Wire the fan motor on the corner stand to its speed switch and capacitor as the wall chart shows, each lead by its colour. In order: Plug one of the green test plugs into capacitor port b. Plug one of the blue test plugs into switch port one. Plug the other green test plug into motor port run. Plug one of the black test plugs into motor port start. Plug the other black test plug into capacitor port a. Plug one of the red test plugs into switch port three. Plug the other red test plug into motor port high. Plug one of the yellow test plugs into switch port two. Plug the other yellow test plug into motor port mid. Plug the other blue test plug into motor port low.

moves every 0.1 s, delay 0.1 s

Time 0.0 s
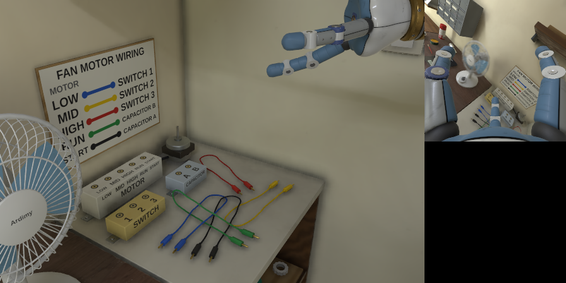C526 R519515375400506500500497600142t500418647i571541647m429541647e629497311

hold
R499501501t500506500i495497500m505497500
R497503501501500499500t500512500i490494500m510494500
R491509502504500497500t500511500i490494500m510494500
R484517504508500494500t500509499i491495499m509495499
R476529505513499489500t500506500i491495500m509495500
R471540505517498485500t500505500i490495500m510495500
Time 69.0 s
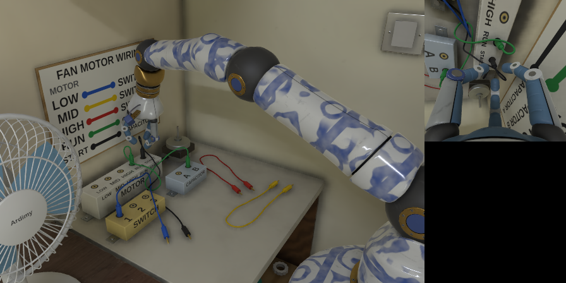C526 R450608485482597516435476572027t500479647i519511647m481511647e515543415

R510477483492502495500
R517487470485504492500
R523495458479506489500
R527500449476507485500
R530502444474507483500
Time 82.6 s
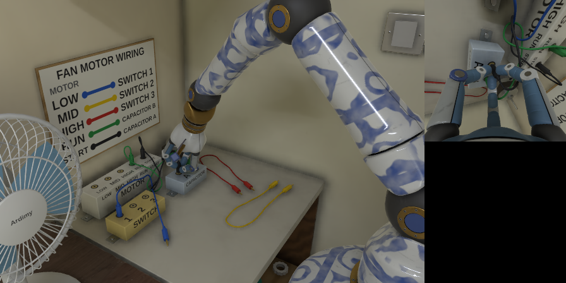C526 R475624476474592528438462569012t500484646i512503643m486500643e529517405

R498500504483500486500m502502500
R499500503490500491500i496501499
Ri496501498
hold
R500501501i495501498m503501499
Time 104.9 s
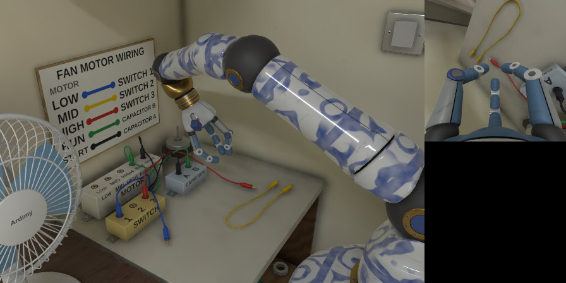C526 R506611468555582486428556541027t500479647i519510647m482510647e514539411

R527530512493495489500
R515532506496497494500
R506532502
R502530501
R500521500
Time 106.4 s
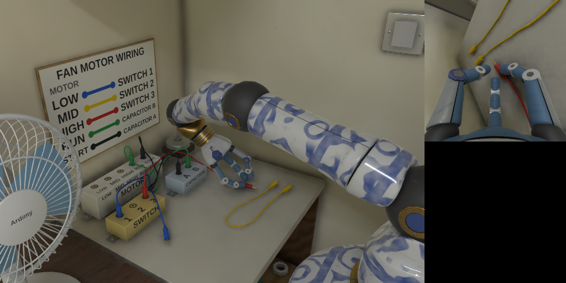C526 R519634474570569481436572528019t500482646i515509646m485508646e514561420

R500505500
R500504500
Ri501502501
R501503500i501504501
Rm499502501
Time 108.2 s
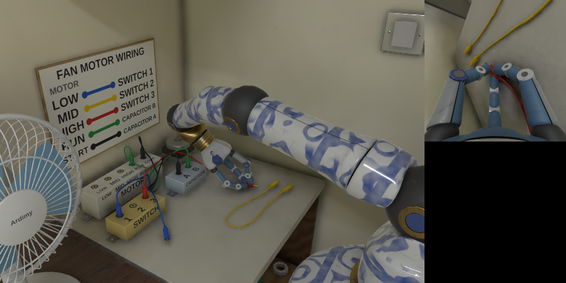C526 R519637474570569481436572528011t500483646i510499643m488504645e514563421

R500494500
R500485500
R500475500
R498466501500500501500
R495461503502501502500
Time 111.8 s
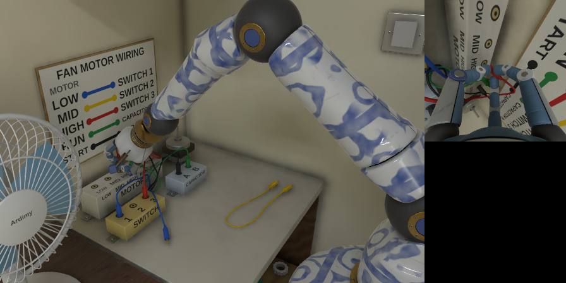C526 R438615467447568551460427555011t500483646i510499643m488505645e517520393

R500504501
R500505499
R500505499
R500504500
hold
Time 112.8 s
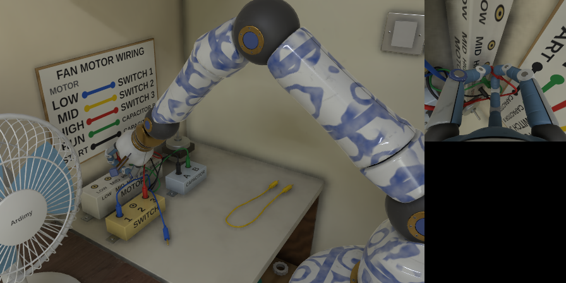C526 R438617467447567551460427555011t500483646i510500643m488507646e517521394

R500505501
hold
hold
R501504501
hold
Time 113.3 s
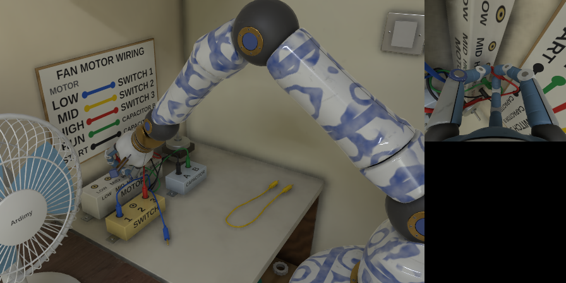C526 R438618467447567551460426555012t500483646i510500643m489509646e517521395

hold
hold
Ri488498494
R500500500i493500497m506497497
R500498501499500498500i500501500m500501500
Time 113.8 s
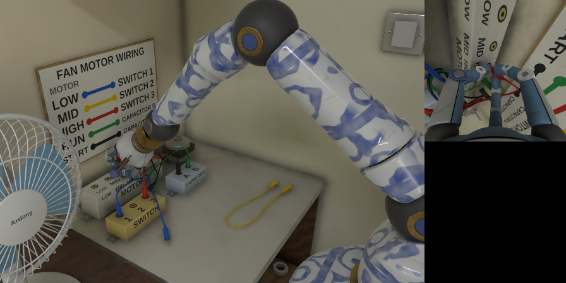C526 R438618467447567551460427555012t500483646i511500643m489508645e517521395

R499497502495499493500t500499500i501501500m499501500
R498495503490497487500
R497496504488495483500t500501500i500501500
R498497504488495483500t500501500
R498499504487495483500
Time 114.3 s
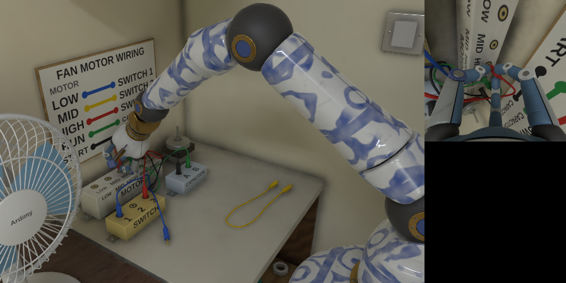C526 R437617468457581540446442561015t500482646i512500643m487509646e514524394

R498499504487494484500
R498500506487494484500
R498500505487495486500i499502500
R499500503491497491500
R501501501
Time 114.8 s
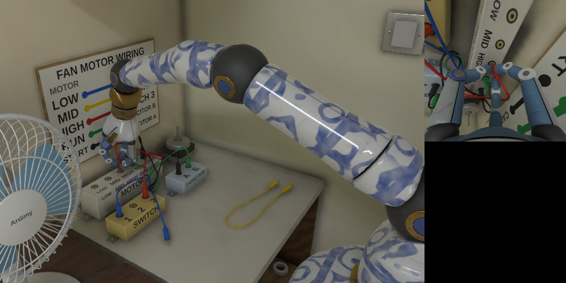C526 R436617469481597516428475564014t500483646i513500643m487509646e508543405

hold
Ri498501500m501500500
hold
R500500501
R500500500t500504501i502508503m502497501
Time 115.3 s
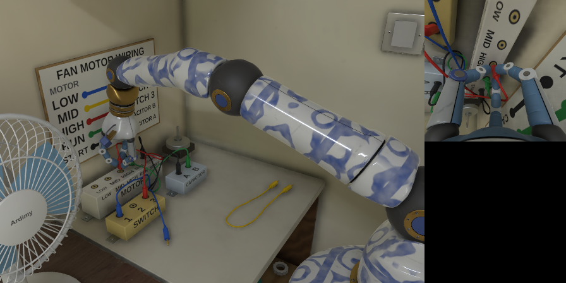C526 R437617469484598513426479564014t500483646i513501644m488509646e508547407

R499501499
R499501498t500505500m498499500
R499501498t500506500
Rt500502499i499499499m502498499
Rt500505497i492495496m509494496
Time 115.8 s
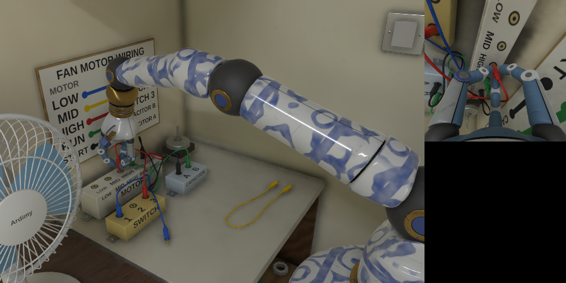C526 R436617468484598513426479564013t500488647i514509647m487508646e508546407

Rt500507496i489493495m513492495
Rt500508496i489494495m512493494
Rt500510495i488494493m514492492
Rt500511494i486493492m516491491
hold
Rt500517490i479489486m523487484
Rt500521487i474486481m528485479
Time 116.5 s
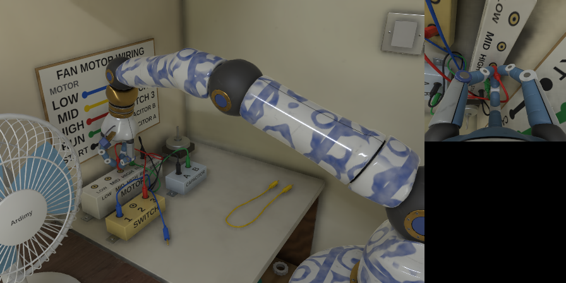C526 R436617468484598513426479564007t500490646i512506645m490505646e508547407

Rt500521486i474486480m528484478
Ri474486480
R500501499t500521487
R500503499
R500505499
R500508499t500523485i470484476m531483473
R500509499t500526482i468482472m534481469
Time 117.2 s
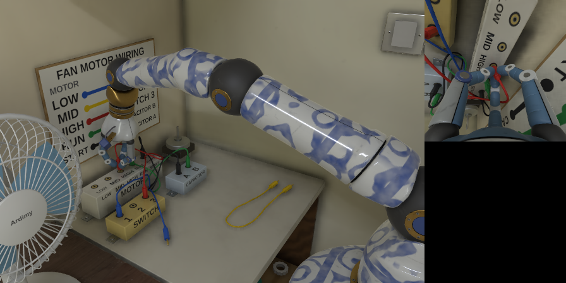C526 R437618468483598513426479564006t500491645i511506645m490505646e508546407

R500510499t500528480i465481468m536479465
R500512500
R500514500t500528479
R500515499
hold
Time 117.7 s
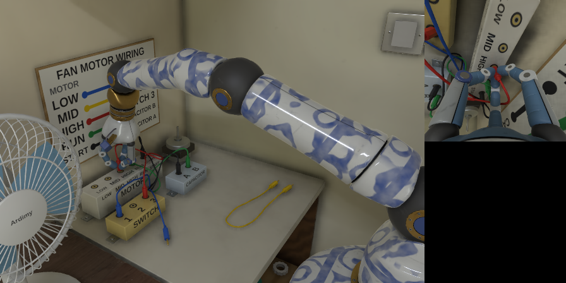C526 R437619468483598514426478564006t500492644i511506645m491506645e508546406

hold
hold
R499511500
R499513500
R499514500
hold
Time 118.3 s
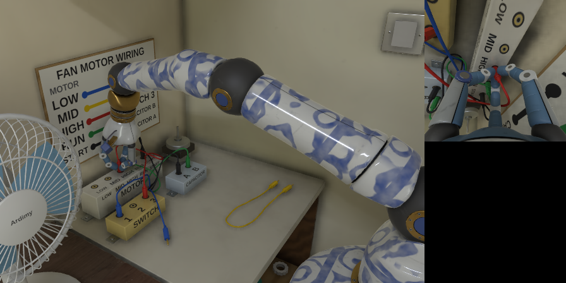C526 R437620468483598514426478564005t500492644i511506645m491506645e507546406

R499514500
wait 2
R499510500t500523483i468482473m533481470
R499506500t500510493i482490488m519489486
R499504500t500493501i500500499m499500498
R499502500t500488503i507505502m492505501
R500499499t500487503i508506503m491506502
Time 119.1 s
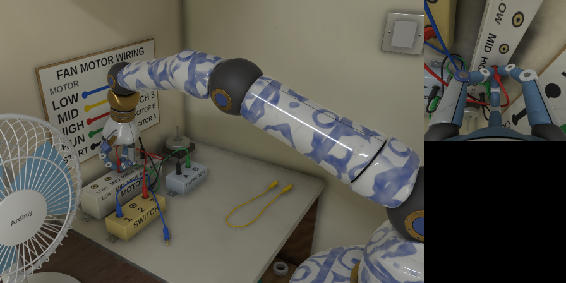C526 R437620468483598513426479564008t500490644i512506644m489506645e507546407

R501494499m491506502
R503484499t500497501i503502501
R504476498t500501500m495503501
R503469498i499500500
R503466498500499499500m500501500
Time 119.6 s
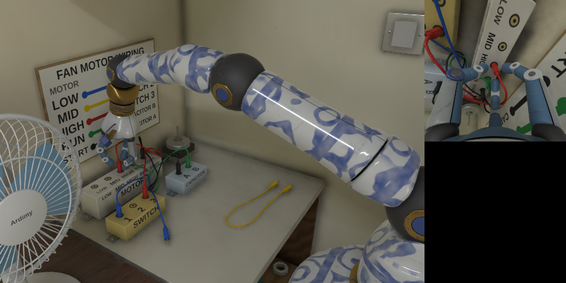C526 R437614467483598513426479564029t500478647i519511647m479512647e508543406

R506470500501498498500m503499500
R511477500503495497500m503498500
R522486501505490493500
R535493501508485489500
R549498501510479484500e511464476
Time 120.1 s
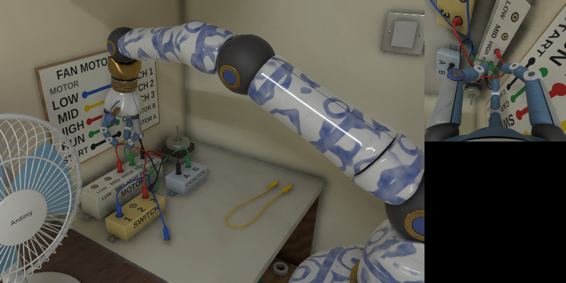C526 R443600467488598516420481557027t500479647i518511647m481511647e512534403

R560499501511475480500
R567500502511472476500
R570501503510471473500
R571501503508471471500
R571501503507472470500
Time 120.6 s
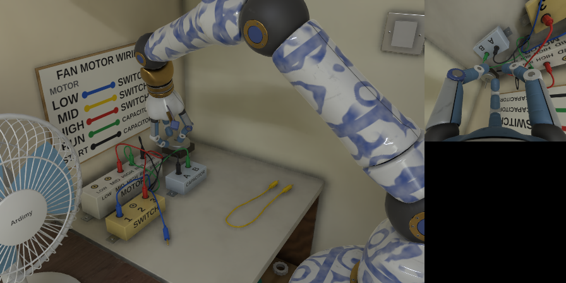C526 R476600469511593534401507513027t500479647i518511647m481511647e520516390

R571501503505473469500
R571502503503475468500
R570505504502477467500
R567509503500479467500
R558518502499482471500
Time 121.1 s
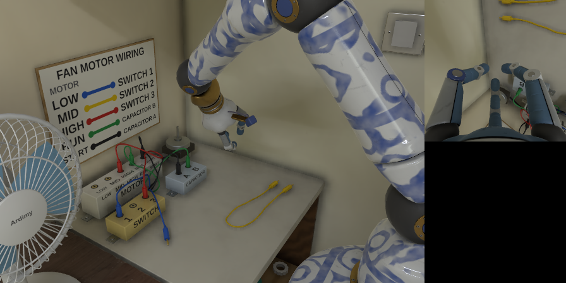C526 R515601471538576553424558471027t500479647i518511647m481511647e527507382

R548528502499486475500
R534535502499491482500e469525502
R521538501499495488500e466530503
R512539500499497494500
R504538499
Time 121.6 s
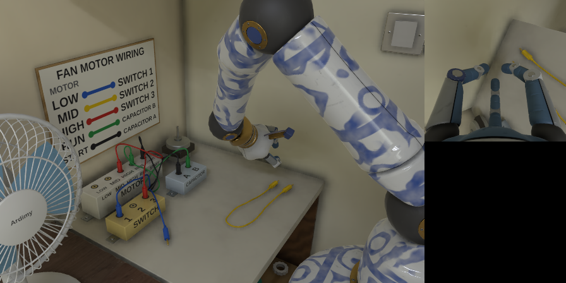C526 R537615473551560561460580455027t500479647i518511647m481511647e516516382

R501534499500500500500
R500529500
R500520500
R500511500
hold
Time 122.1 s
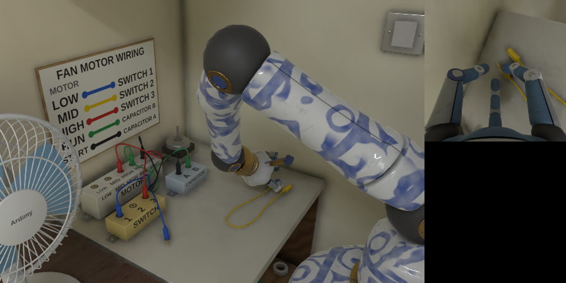C526 R538631473552559562462581455027t500479647i518511647m481511647e506529385

hold
hold
R500503500t500503499i497497499m504498499
R500507500500501500500t500509496i489493494m512493494
R500509500t500503499i496497498m504498498
R500509500t500508497i490494495m510494495
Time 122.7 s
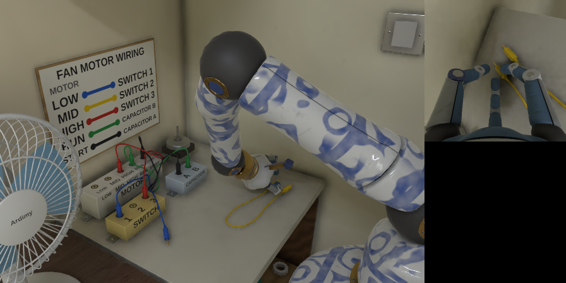C526 R538633473552559562462581455018t500482646i515508646m485508646e504531385

R500508500t500498501i501501501m499501501
R500506500t500504499i494497498m506497498
R500505500t500495503i506506504m494506504
Rt500496502i506508504m493508504
Ri507510505m492510505
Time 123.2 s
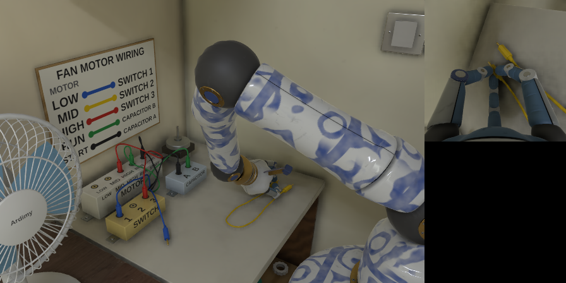C526 R538637473552559562462581455009t500486645i512503644m489502643e503534386

R500502501i506510504m494509504
Ri506510504m493510504
Ri507511504m493511504
Rt500501500i491498499m509498499
Ri478490485m522490486
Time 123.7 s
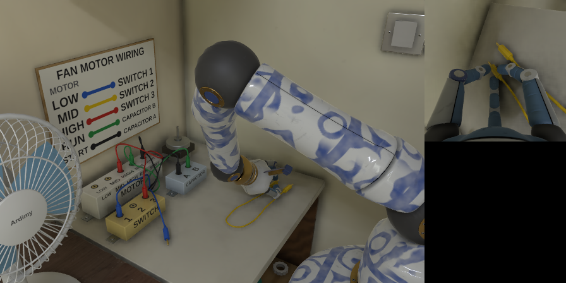C526 R538637473553559562462581455016t500482647i514505645m486505645e503534386

Ri478491485
R501501501i481495487m519495488
Ri482499490m518499490
Ri483500491
hold
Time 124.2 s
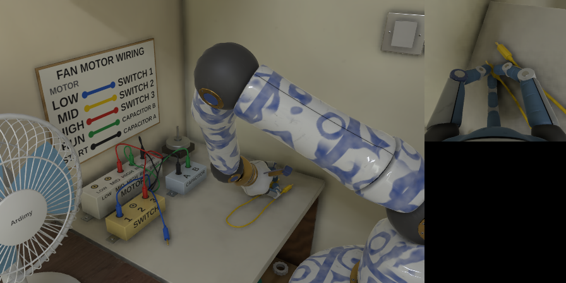C526 R538637473552559562462581455011t500483647i511499643m489499643e503535386

hold
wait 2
Ri477496485m522495485
Ri476495484m524495484
hold
Rt500501500i476496485m523496485
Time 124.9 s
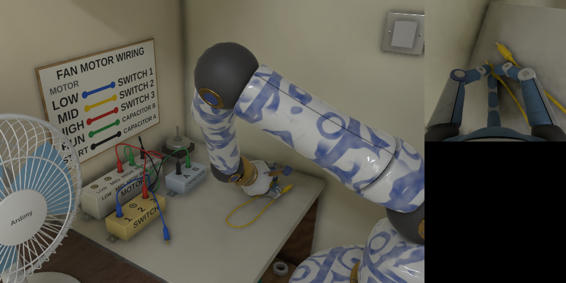C526 R538637473552559562462581455010t500483647i511499642m489499643e503535386

hold
Rt500502499
hold
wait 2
R500496500
R500491500
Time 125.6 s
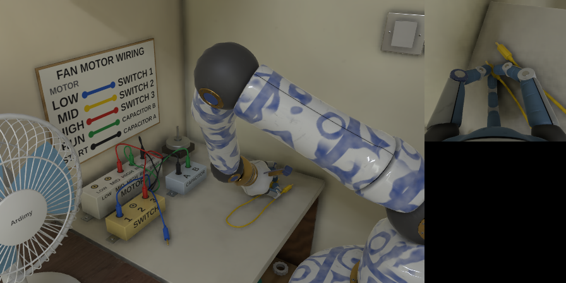C526 R538637473552559562462581455010t500483646i511499642m489499642e503535386

R500481500
R500471500
R499466499500500501500
R494464498501501504500
R484465494502504510500
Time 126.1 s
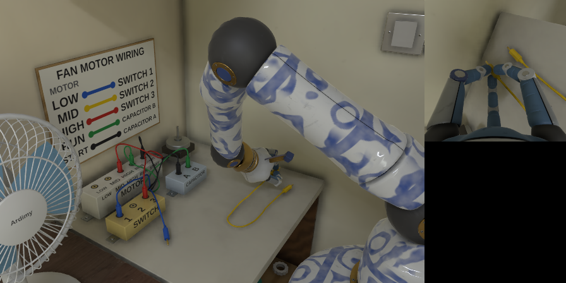C526 R538626473552559562461580455010t500483646i511499642m489499642e509525384

R473468489503506518500
R459477483503510527500
R447488479502514535500
R438495476501517540500
R434497474499519543500
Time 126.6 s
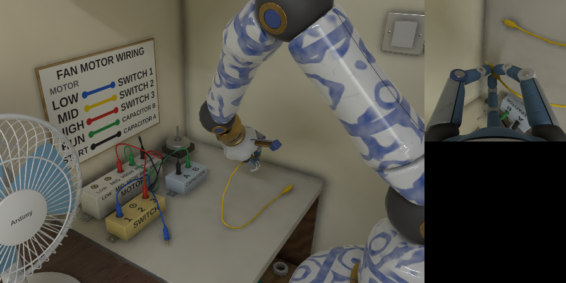C526 R520613465534574558427560467010t500483646i511499642m489499642e524508378

R433499472496521543500
R432500472493522544500
R433500473490522543500
R434500473487521541500
R436500474485521539500
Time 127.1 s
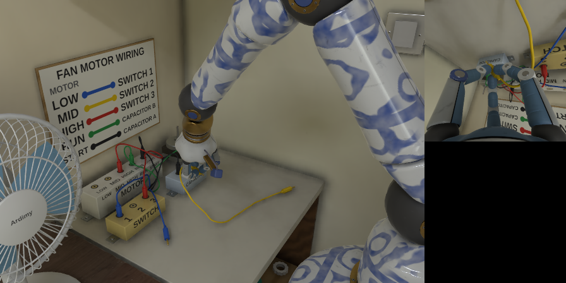C526 R484613451490588547401487502010t500483646i511499642m489499642e530503376

R440500476484519536500
R450500480485515530500
R464501485488511523500
R478507490492507514500
R488512495495503507500
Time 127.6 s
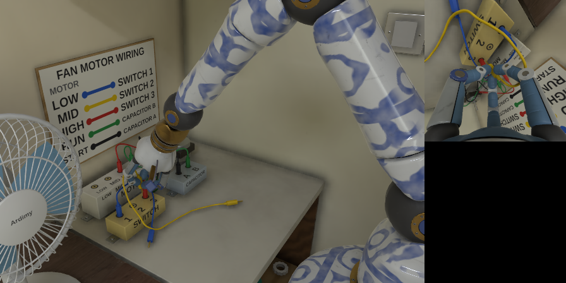C526 R454613439453581535429442539010t500483646i511499642m489499642e531505383

R495512498
R499510500499500502500
hold
hold
hold
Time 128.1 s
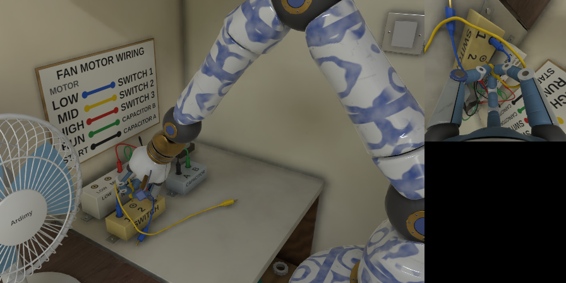C526 R451617438449579533434439544010t500483646i511499642m489499642e529507387

hold
hold
hold
R501501500
R501503500
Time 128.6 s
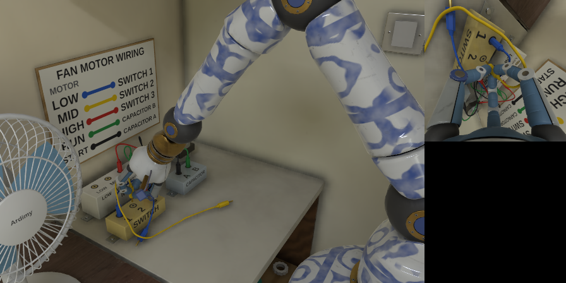C526 R451617438448579533434439544010t500483646i511499642m489499642e529507388

R500504500501500500500
R500504500
R501504499501500500500
R501504500
R500503501501500500500
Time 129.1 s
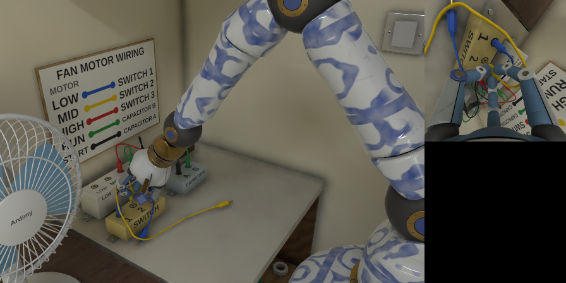C526 R451619437448579534434438543010t500483646i511499642m489499642e528508387

R500502502
R500502502
R499502502
R499502502
R500503501
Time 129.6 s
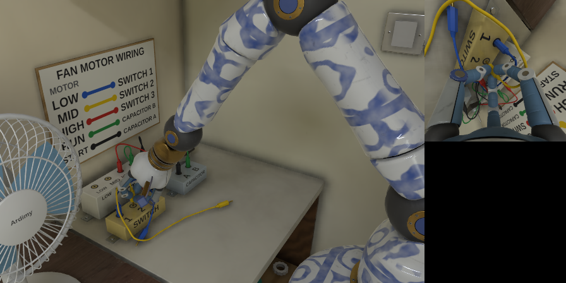C526 R451621438448578535434438543010t500483646i511499642m489499642e527509388

R500505500
R500505499
R500504499
R501503500
hold
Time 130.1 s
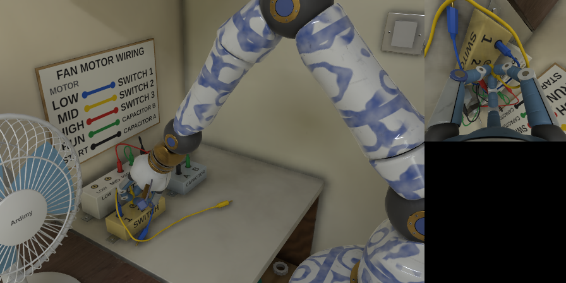C526 R451623438448578535434438543010t500483646i511499642m490499642e526510389

hold
hold
R500503500t500499500
R500506500t500499501
R500507500
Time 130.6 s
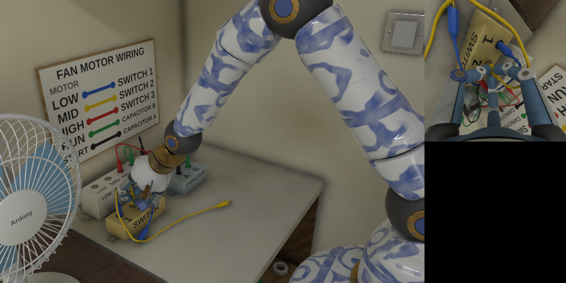C526 R451623438448578535434438543010t500483646i511499642m490499642e525510389

R501508499
R502509499
R502510499
R501509500
R501507500
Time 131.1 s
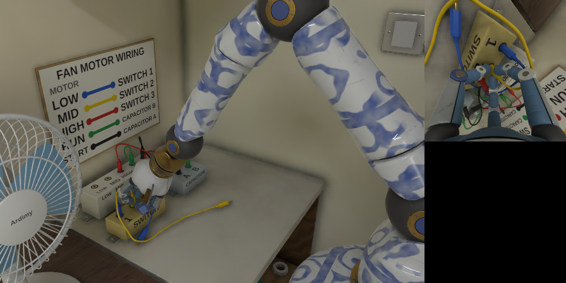C526 R451626438448578535435437542010t500483647i511500642m489501642e524511390

R500508500t500499500
hold
R500509499
R500509498t500498500
R501509499t500497500
Rt500496500
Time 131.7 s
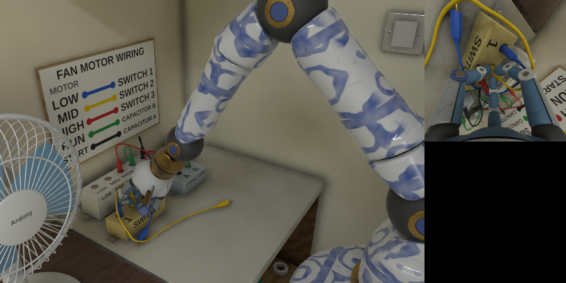C526 R451626438448578535435437542009t500484646i510501642m489502642e524512390

R501509500
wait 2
R501505500t500499502i483494490m517494490
R501501500t500500501i493498497m507498497
R500500500t500499500i501500500m500501500
R500498500t500498499i501501500m499501500
